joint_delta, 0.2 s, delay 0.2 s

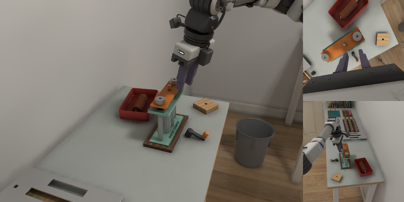R joints 38 110 -79 111 -80 92 85, 697 149 154, 22 -4 -97, -18 -98 0, 32. Torso joints 531. Base. Camera 449 726 451, 46 -74 -49, -86 -51 -2

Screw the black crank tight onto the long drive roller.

R518447429663324394472500 B500500500
